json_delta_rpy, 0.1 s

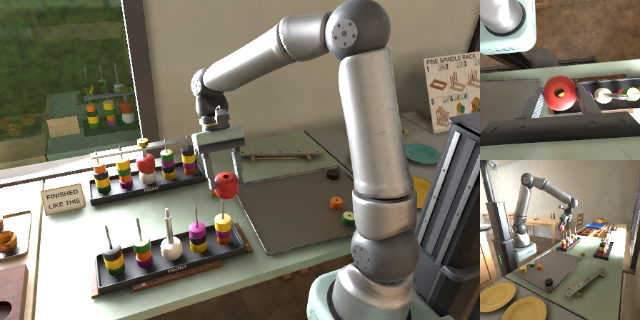R 236 -308 213, 0 50 -87, 100 0 0, 55. Base. Camera 467 358 718, -31 -79 -53, -93 36 1

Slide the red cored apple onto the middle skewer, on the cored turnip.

{"arm": {"position": {"x": 22.2, "y": -3.0, "z": 0.5}, "grip": 0.48}}
